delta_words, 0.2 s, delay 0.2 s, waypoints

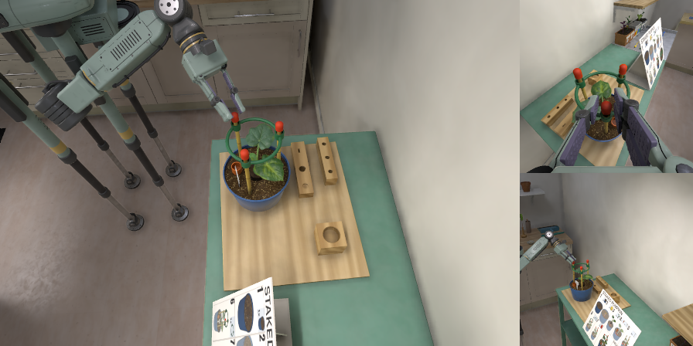R -85 560 490, 48 57 -67, -81 0 -58, 25. Base. Camera 881, -3 87 50, 100 4 0

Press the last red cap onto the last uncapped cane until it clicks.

R left 16 up 43 away 22 tipaway 0 open 44 B500500500
